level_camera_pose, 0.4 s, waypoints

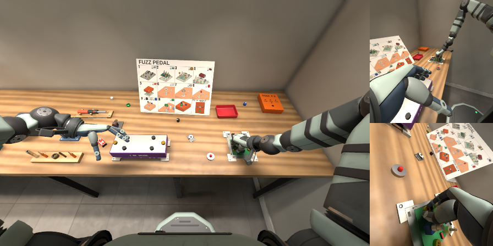R 243 612 325, 0 100 0, -50 0 87, 3, tips 13 29 104, 13 53 105, 6 36 59, -8 34 52. L -239 420 224, 51 66 -56, -74 1 -67, 81, tips 13 10 103, 18 -89 104, 3 -89 105, -11 -90 102. Base. Head 0 52. Camera 644, 0 78 62, 100 0 0
R561653331500600500450500587003t500500500i500500500m500500500r500500500 L440605306551566444426501433081t500500500i500500500m500500500r500500500 B500500500 E500500

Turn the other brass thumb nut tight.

Rt500498500i500502501m500501499r500501498
